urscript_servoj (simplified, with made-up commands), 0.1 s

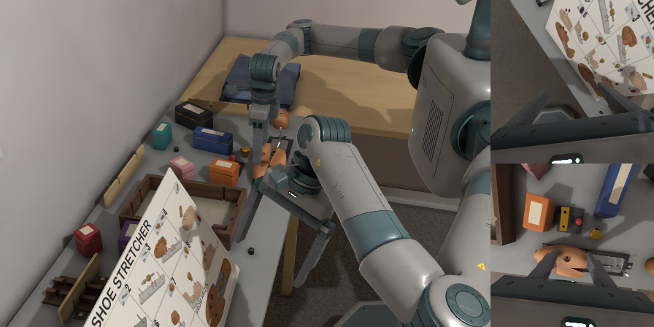R joints 70 54 -74 127 -100 97 86, 481 -264 60, 1 0 -100, -26 -96 0, 70. L joints 82 62 -65 135 82 -103 121, 501 315 200, 30 5 -95, 75 -63 20, 128. Torso joints 676. Base. Camera 587 1065 905, -4 -83 -55, -100 4 2
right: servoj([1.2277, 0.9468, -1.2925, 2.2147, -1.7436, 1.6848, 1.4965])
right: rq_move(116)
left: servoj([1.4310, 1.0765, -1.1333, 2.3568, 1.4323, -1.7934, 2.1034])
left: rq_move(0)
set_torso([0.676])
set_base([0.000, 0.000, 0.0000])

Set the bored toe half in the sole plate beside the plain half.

right: servoj([1.2153, 0.9451, -1.2976, 2.2119, -1.7591, 1.6760, 1.4945])
right: rq_move(136)
set_base([0.000, 0.000, -0.0003])
